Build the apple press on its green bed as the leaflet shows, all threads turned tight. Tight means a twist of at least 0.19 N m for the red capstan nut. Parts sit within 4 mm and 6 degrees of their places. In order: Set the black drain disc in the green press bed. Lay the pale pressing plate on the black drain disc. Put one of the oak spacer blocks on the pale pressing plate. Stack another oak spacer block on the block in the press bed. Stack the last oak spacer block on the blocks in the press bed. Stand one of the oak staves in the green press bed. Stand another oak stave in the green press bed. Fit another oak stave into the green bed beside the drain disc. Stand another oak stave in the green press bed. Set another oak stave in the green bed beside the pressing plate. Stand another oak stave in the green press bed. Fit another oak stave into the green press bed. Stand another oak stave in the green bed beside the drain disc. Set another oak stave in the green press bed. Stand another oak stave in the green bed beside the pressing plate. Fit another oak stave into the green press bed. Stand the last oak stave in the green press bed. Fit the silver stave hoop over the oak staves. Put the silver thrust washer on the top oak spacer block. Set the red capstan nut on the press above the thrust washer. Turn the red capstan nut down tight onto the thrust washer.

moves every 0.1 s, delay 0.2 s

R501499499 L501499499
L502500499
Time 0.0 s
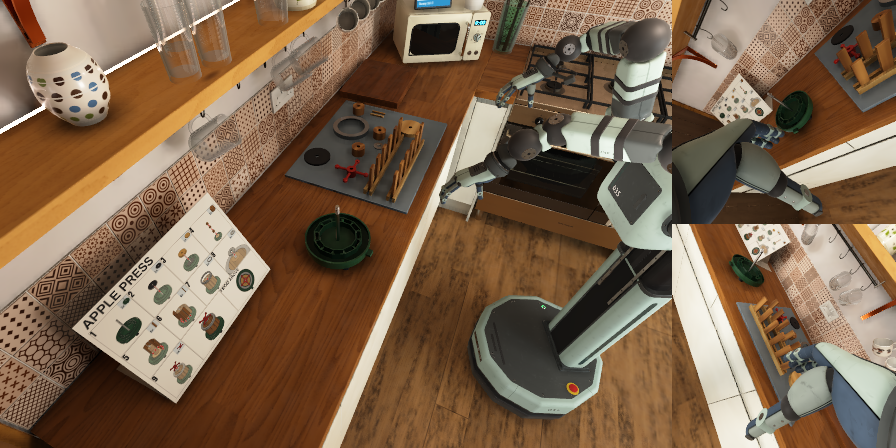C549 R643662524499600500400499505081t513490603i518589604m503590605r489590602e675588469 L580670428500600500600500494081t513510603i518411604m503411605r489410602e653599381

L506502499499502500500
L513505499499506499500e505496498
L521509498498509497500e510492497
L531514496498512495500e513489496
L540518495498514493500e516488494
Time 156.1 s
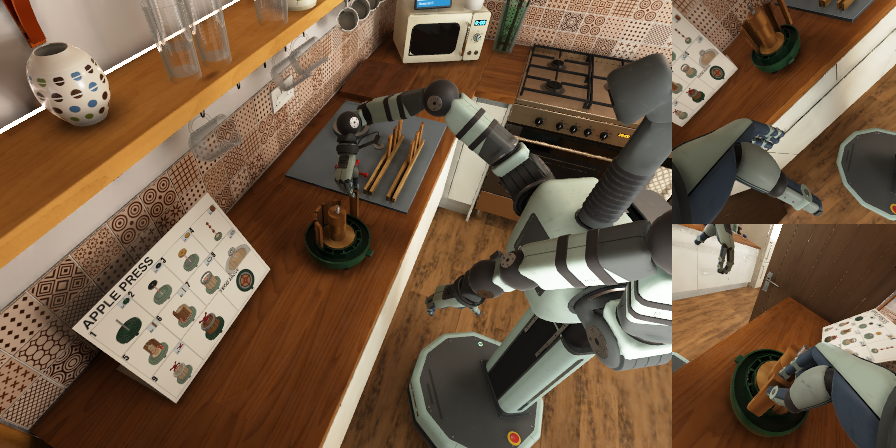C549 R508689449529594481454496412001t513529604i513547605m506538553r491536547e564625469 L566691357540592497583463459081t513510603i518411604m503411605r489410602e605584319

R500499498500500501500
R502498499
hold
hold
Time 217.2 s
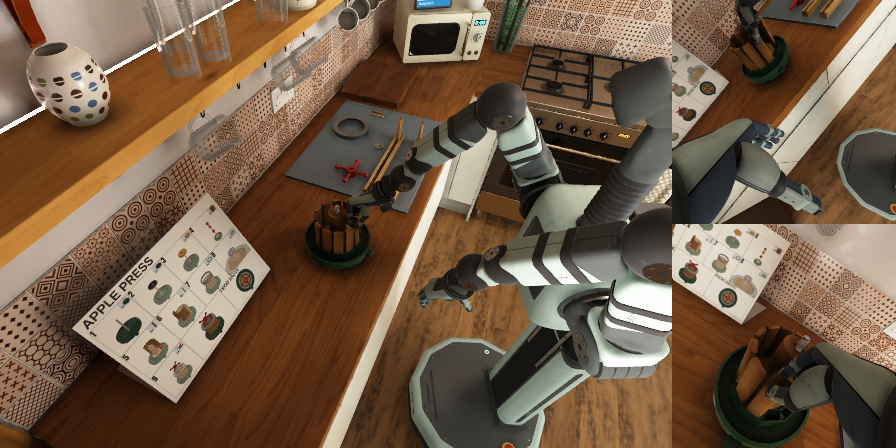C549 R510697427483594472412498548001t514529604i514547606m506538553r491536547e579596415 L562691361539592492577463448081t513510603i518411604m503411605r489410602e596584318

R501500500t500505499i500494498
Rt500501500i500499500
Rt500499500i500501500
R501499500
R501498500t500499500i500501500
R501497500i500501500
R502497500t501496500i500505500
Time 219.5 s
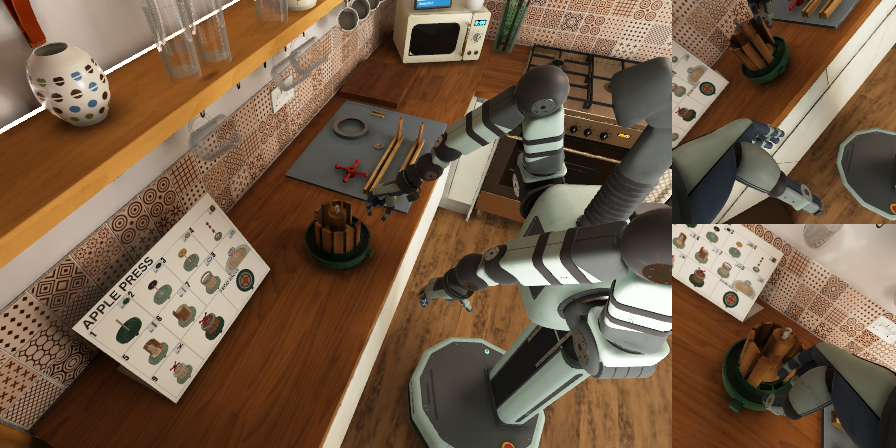C549 R526688428483595473413498549016t512519604i513559605m505536562r491534555e596588416 L562692362539592492576463447081t513510603i518411604m503411605r489410602e597584321

B483451468
B482451469
B485459473
B490471481
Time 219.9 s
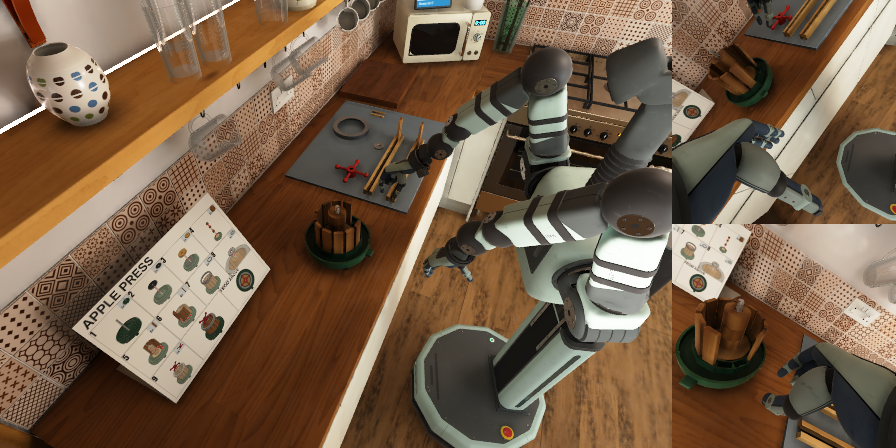C549 R540688459480594473417498556016t512519604i513559605m505536562r491534555e608587438 L571691390538592488572462441081t513510603i518411604m503411605r489410602e601584343

B496487491
hold
hold
hold
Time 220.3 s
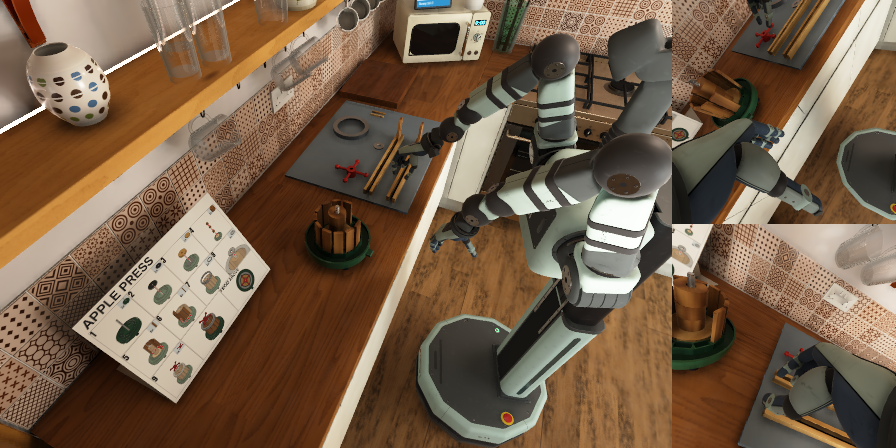C549 R546688469479594474419498559016t512519604i513559605m505536562r491534555e613588445 L575691398538592487570463439081t513510603i518411604m503411605r489410602e602584351

hold
hold
hold
hold
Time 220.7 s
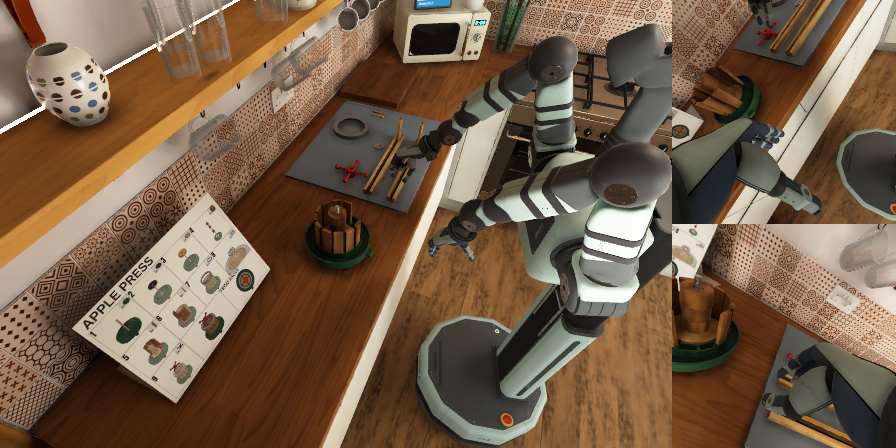C549 R546688468479594474419498559016t512519604i513559605m505536562r491534555e613588446 L574691398538592487570463439081t513510603i518411604m503411605r489410602e602584351

hold
hold
hold
R507500516500499500500
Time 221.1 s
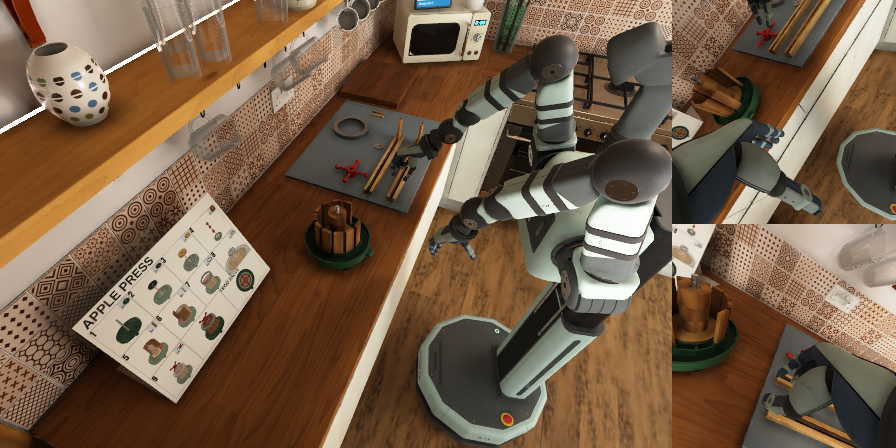C549 R546688468479594474419498559016t512519604i513559605m505536562r491534555e613588446 L574691398538592487570463439081t513510603i518411604m503411605r489410602e602584351

R513501534500498501500
R518502548499497501500
R520503554500497500500
R521503556500496500500e510505550
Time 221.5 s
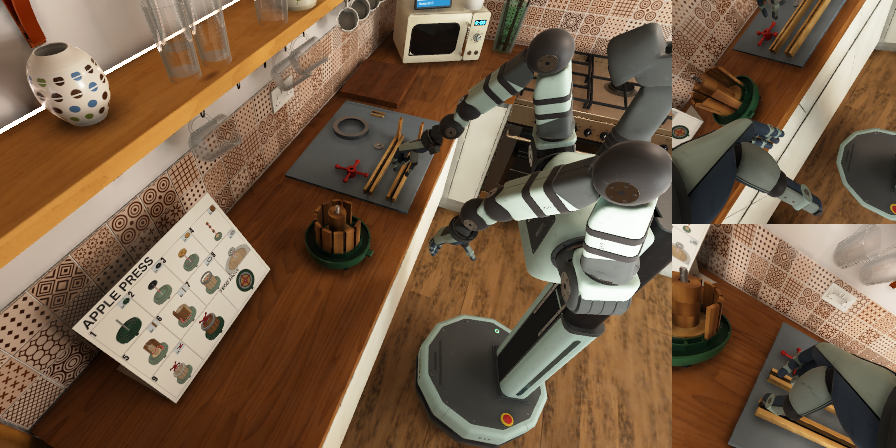C549 R550688479479594474418498557016t512519604i513559605m505536562r491534555e615587459 L574691398538592487570463439081t513510603i518411604m503411605r489410602e602584351

R521503554500496500500e501509537
R520502553500496501500e493512527
R519501553501496501500e492514527
R520502554501496501500e493516530
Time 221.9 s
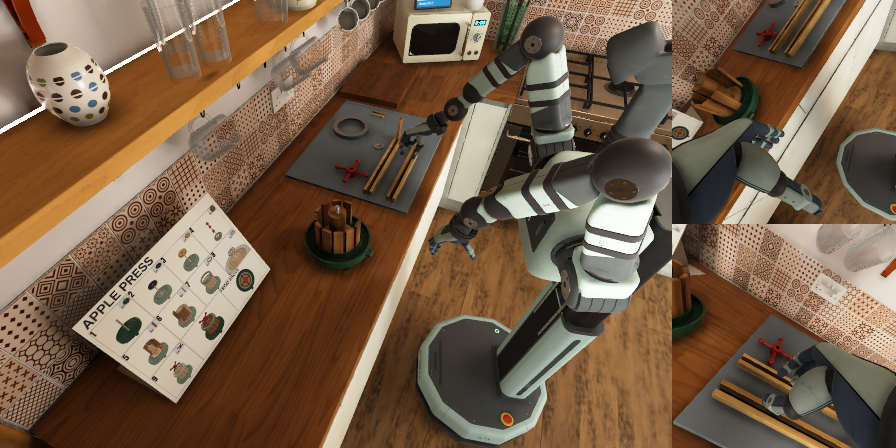C549 R558690502480594472415498553016t512519604i513559605m505536562r491534555e617590476 L574691398538592487570463439081t513510603i518411604m503411605r489410602e602584351

R521502555501497500500e500516535
R522503555500497500500e509517538
R521502555500497500500
R521502554500497500500
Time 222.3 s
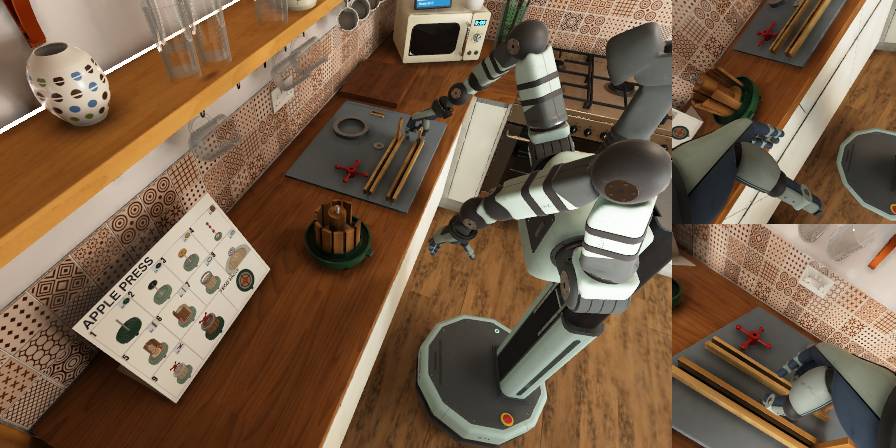C549 R566691526481594472413497548016t512519604i513559605m505536562r491534555e618596490 L574691398538592487570463439081t513510603i518411604m503411605r489410602e602584351

R520502553500497501500
R518503549500497501500
R516504544501497500500
R512507531501498500500
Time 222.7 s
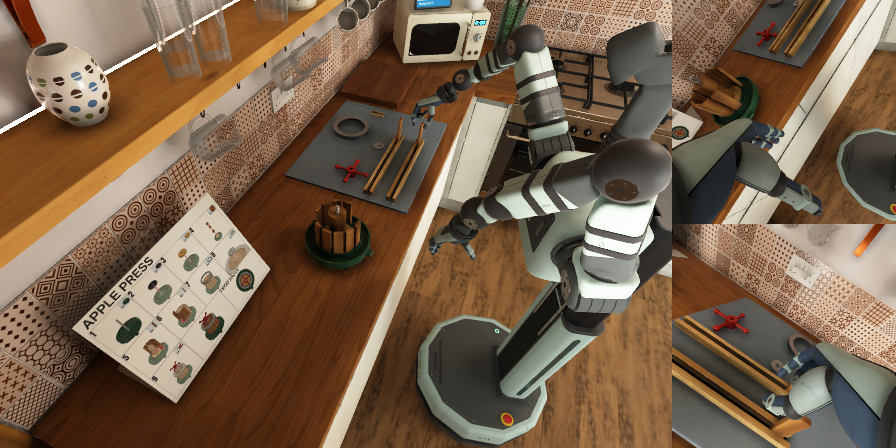C549 R574692548481594470410496544016t512519604i513559605m505536562r491534555e626606506 L574691398538592487570463439081t513510603i518411604m503411605r489410602e602584351

R507510517
R503507505
R501502500
hold
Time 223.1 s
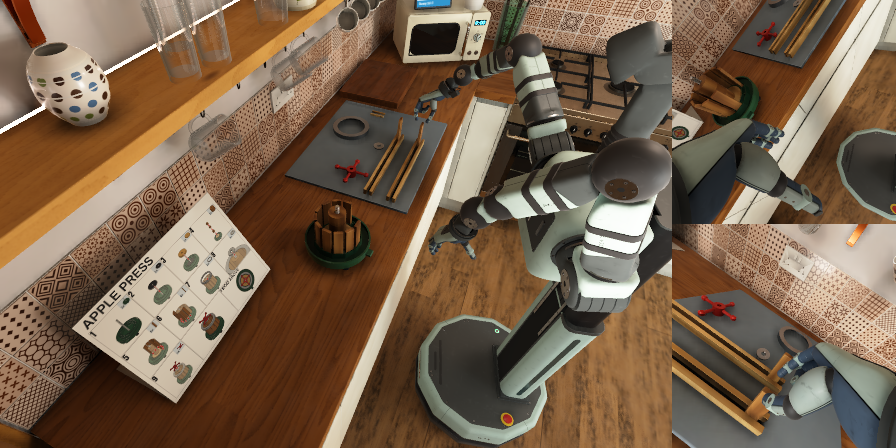C549 R578696558482594471410496543016t512519604i513559605m505536562r491534555e629613513 L574691398538592487570463439081t513510603i518411604m503411605r489410602e602584351

hold
hold
hold
hold
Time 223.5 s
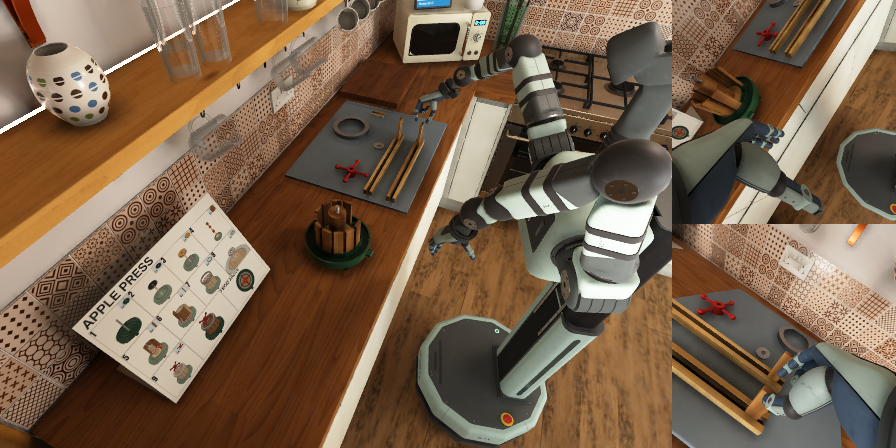C549 R578696558482594471410496543016t512519604i513559605m505536562r491534555e629614513 L574691398538592487570462439081t513510603i518411604m503411605r489410602e602584351

hold
R500498497
hold
hold
hold
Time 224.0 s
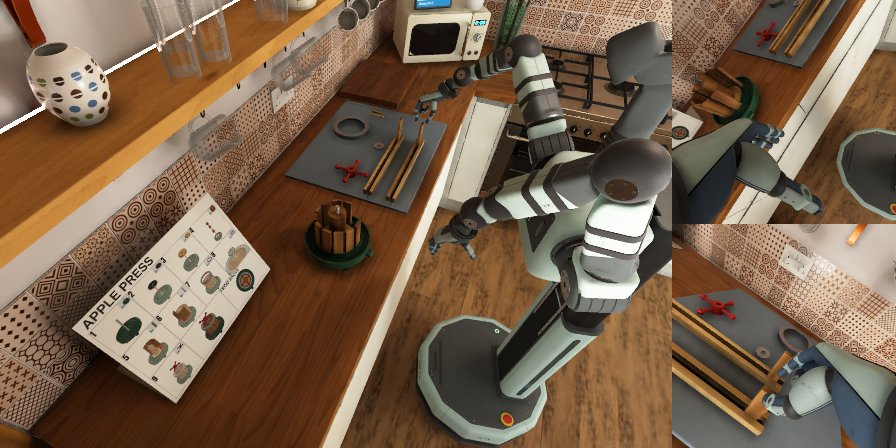C549 R577696557482594471410496543016t512519604i513559605m505536562r491534555e629613512 L574691398538592487570463439081t513510603i518411604m503411605r489410602e602584351

R501508499t500501500i499499500
R501516499t500504500i499496500
R501519499i500496500
R501516499t500504500i500495500
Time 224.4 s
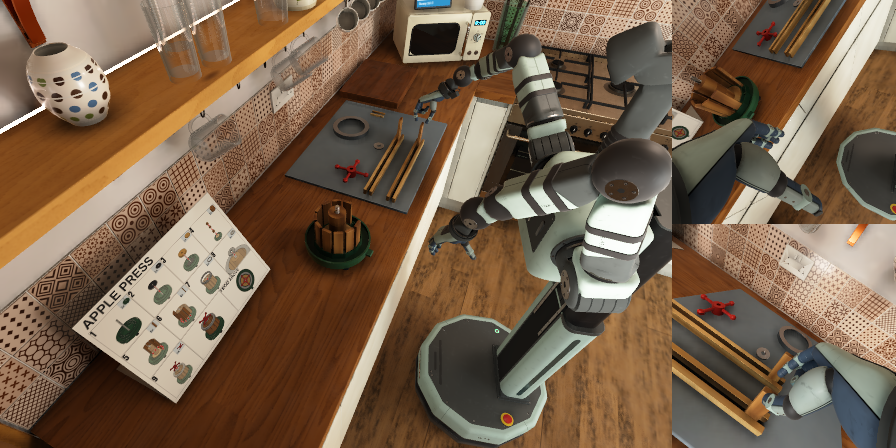C549 R578698557482594471410496543015t512520604i513559605m505536562r491534555e629615514 L574691398538592487570463439081t513510603i518411604m503411605r489410602e602584351

R501509499t500504500i500495500
R501502499i500495500
Rt500503500i501495500
Rt500503500i501495500
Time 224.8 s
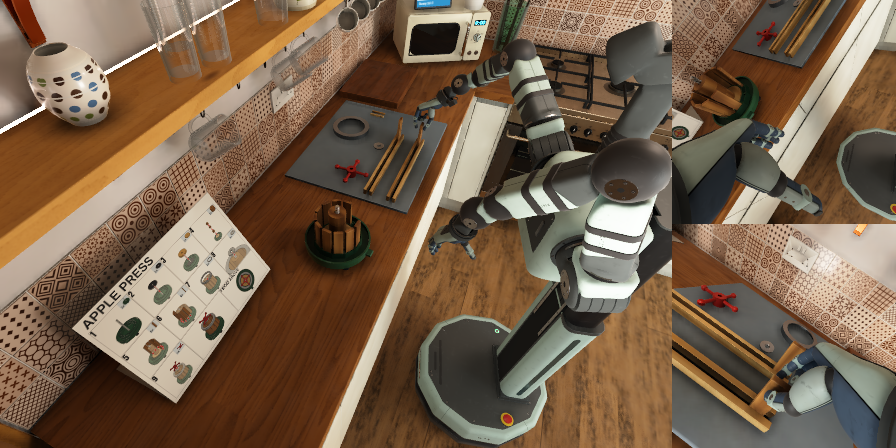C549 R577704558482594471410496543008t513525604i513554605m505536562r491534555e628618515 L574691398538592487570462439081t513510603i518411604m503411605r489410602e602584351

Rt500503500i501495500
Rt500504500i500495500
Rt500502500
Rt500503499i500496498
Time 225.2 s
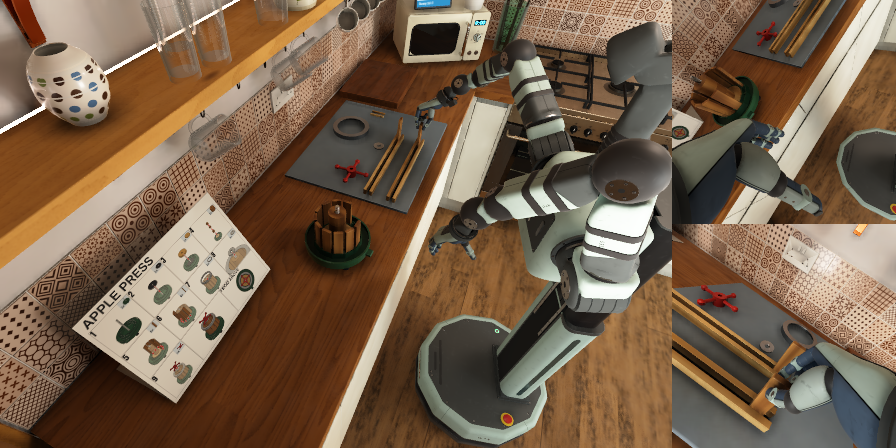C549 R578704558482594471410496543002t513527604i514548606m505536562r491534555e628618515 L574691398538592487570463439081t513510603i518411604m503411605r489410602e602584351

R501497499t501507497i502492496m500500498r500500497
R501485499t501508497m500500497
R499472497500499500500t501509497i502492497
R492468488500497500500i501492498m500500497r500500498
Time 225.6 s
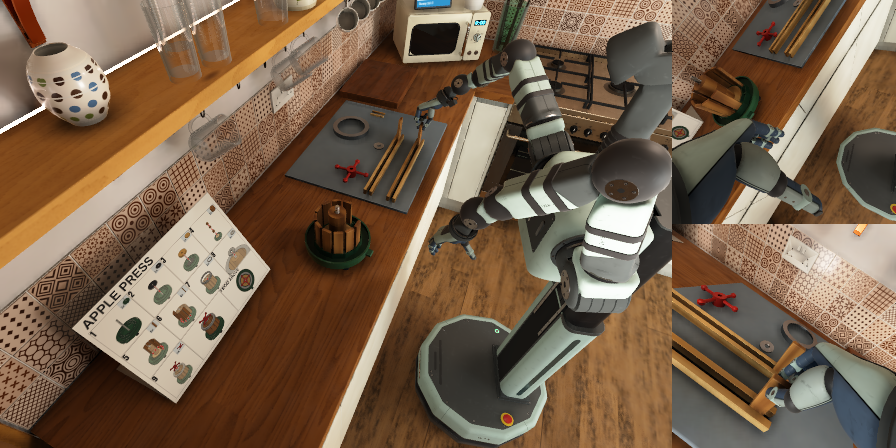C549 R578703558482594471410496543001t513528604i514546605m505537561r491534554e629617515 L574691398538592487570463439081t513510603i518411604m503411605r489410602e602584351

R484473478500496500500m500500497r500500498
R473484467500495500500t501508498r500500498
R466493460500494500500m500500497r500500498
R463498456500494500500
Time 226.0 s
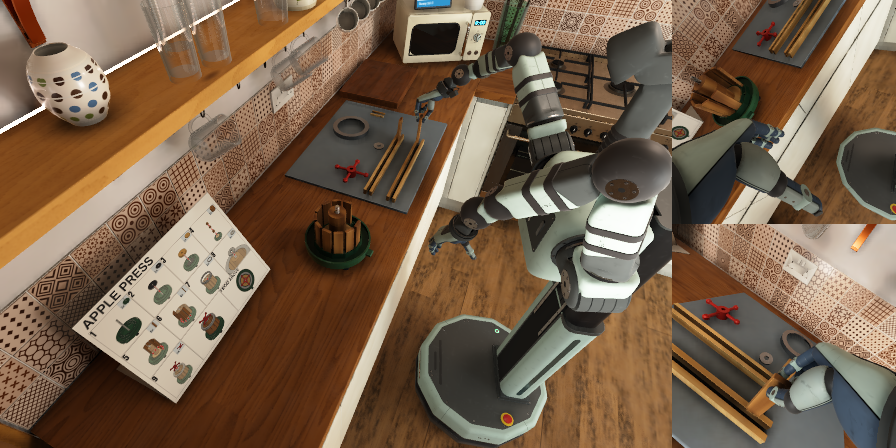C549 R573692552483594470408496539000t513529604i514547606m505537557r491534551e625609508 L574691398538592487570463439081t513510603i518411604m503411605r489410602e602584351

R464498456500495501500m500500498r500501498
R465497455500495501500m500500498r500501498
R465497454500494500500
R466497453500494500500
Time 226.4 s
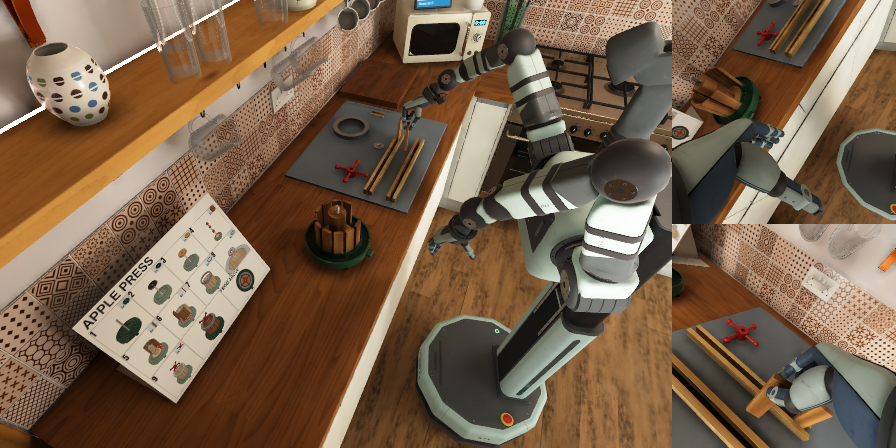C549 R557691534485594469405496531001t513529604i514547606m505537555r491534549e616605499 L574691398538592487570462439081t513510603i518411604m503411605r489410602e602584351

R467497453500494500500m500501499r500501499
R469498451500494500500
R471498450500495500500
R474498449500495501500
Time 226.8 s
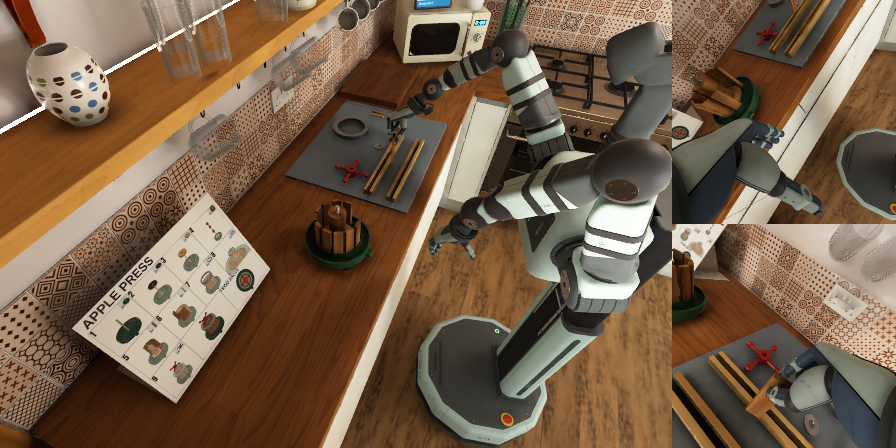C549 R543691515488594468403496523001t513529604i514547606m505537553r491535548e607602490 L574691398538592487570462439081t513510603i518411604m503411605r489410602e602584351

R476497448500494501500
R479497446500494500500
R480497446500494500500
R482498445500495500500
